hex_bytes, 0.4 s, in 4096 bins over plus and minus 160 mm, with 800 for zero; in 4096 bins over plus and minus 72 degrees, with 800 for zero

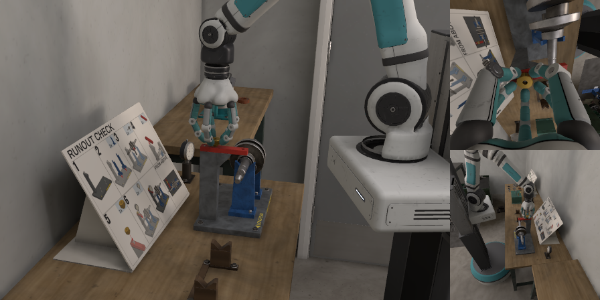R -11 420 1251, 0 100 -1, 25 -1 -97, 33, tips 0 -25 146, 24 -8 146, 15 20 146, -14 20 146, -23 -7 146. Base. Camera 657, 1 34 94, 100 -3 0

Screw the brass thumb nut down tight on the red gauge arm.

80C8047F57FB80A428CA6800800800800800800800800800800800800800800800800800800
